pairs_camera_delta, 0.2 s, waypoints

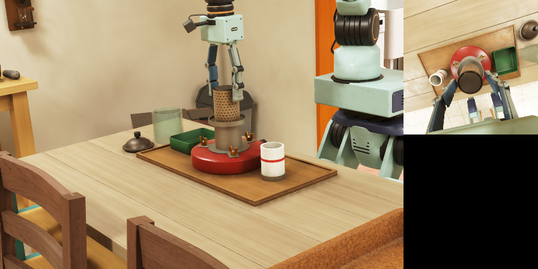R 58 -107 1566, 7 96 29, -59 -19 78, 80. Base. Camera 547, -7 -96 -29

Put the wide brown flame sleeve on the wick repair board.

position x=+0 y=+0 z=+0 rotation rx=-0.4 ry=-0.1 rz=+0.3 grip=-25 | base forward=+0 left=+0 turn_left=+0.0
